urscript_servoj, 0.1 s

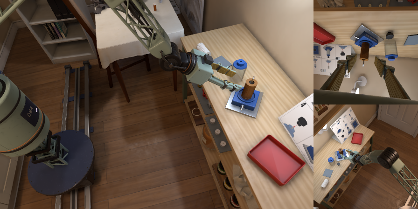R joints 9 58 95 -2 -29 2, 1126 -162 173, 82 -11 -56, 14 99 1, 76. Torso joints 166. Camera 728 -718 887, 4 59 -81, 97 -21 -11
servoj([0.1521, 1.0125, 1.6604, -0.0345, -0.5126, 0.0333])
rq_move(145)
set_torso([0.166])

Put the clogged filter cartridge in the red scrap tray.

servoj([0.1543, 1.0108, 1.6620, -0.0236, -0.5117, 0.0224])
